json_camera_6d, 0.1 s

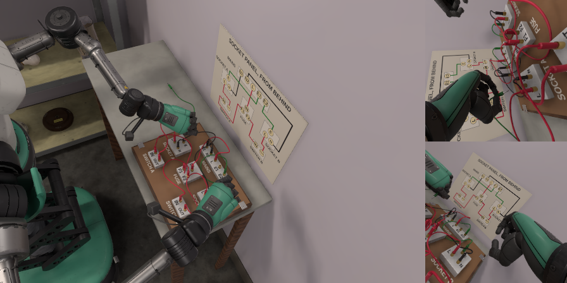R 27 139 802, 26 10 96, 54 -84 -6, 5, tips 17 32 106, 18 62 108, 6 44 75, -10 40 66, -21 39 59. L -70 -56 988, 41 -8 91, -79 -52 32, 0, tips 18 -38 106, 20 -55 108, 7 -45 63, -10 -42 56, -22 -42 51. Base. Camera 900, 10 -57 -82
{"right": {"position": [0.027, 0.139, 0.802], "rotation": [-0.801, -0.533, 0.273, 0.538, -0.841, -0.061], "gripper": 0.005, "thumb": [0.017, 0.032, 0.106], "index": [0.018, 0.062, 0.108], "middle": [0.006, 0.044, 0.075], "ring": [-0.010, 0.040, 0.066], "little": [-0.021, 0.039, 0.059]}, "left": {"position": [-0.070, -0.056, 0.988], "rotation": [-0.450, 0.850, 0.275, -0.792, -0.522, 0.316], "gripper": 0.000, "thumb": [0.018, -0.038, 0.106], "index": [0.020, -0.055, 0.108], "middle": [0.007, -0.045, 0.063], "ring": [-0.010, -0.042, 0.056], "little": [-0.022, -0.042, 0.051]}, "base": [0.000, 0.000, 0.000]}

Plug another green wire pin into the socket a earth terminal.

{"right": {"position": [0.027, 0.139, 0.802], "rotation": [-0.801, -0.532, 0.273, 0.538, -0.841, -0.061], "gripper": 0.005, "thumb": [0.017, 0.032, 0.106], "index": [0.018, 0.062, 0.108], "middle": [0.006, 0.044, 0.074], "ring": [-0.010, 0.040, 0.067], "little": [-0.022, 0.039, 0.059]}, "left": {"position": [-0.073, -0.041, 0.999], "rotation": [-0.481, 0.815, 0.322, -0.754, -0.572, 0.322], "gripper": 0.000, "thumb": [0.018, -0.042, 0.103], "index": [0.020, -0.049, 0.105], "middle": [0.007, -0.045, 0.062], "ring": [-0.010, -0.042, 0.056], "little": [-0.022, -0.042, 0.051]}, "base": [0.000, 0.000, 0.000]}
